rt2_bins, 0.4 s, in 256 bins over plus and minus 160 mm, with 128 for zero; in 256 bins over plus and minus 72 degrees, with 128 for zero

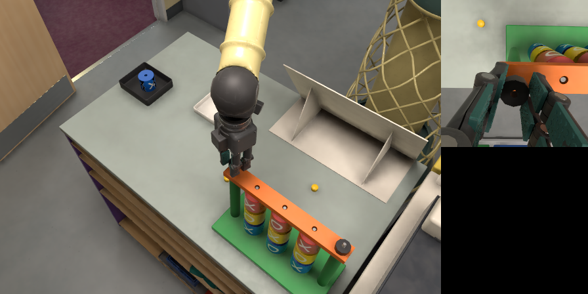R 981 -284 292, 0 0 -100, 43 90 0, 27. Camera 1402 -37 1045, -48 -32 -82, -52 85 -3

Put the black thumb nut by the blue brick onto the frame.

0 128 128 124 128 128 128 255
